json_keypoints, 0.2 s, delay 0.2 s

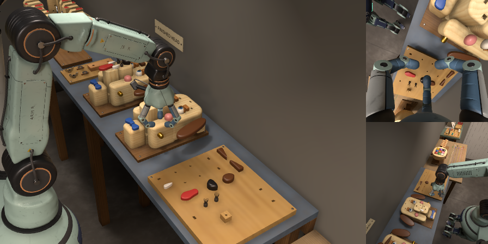R 378 60 163, 2 4 -100, 99 11 3, 35, tips 0 -25 132, 22 13 133, -22 13 133. Base. Camera -16 -933 957, 35 73 -59, 91 -42 2
{"arm": {"points": [375.2, 54.7, 283.3, 350.5, 57.2, 162.7, 405.0, 63.0, 164.2], "thumb": [0.0, -25.5, 132.5], "index": [21.9, 12.7, 132.8], "middle": [-21.9, 12.8, 132.9]}, "base": [0.0, 0.0, 0.000]}

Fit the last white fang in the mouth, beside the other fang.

{"arm": {"points": [361.8, -27.2, 230.5, 334.6, -22.4, 110.5, 389.6, -19.3, 110.8], "thumb": [0.0, -25.8, 132.8], "index": [22.1, 12.6, 132.7], "middle": [-22.2, 12.6, 132.8]}}
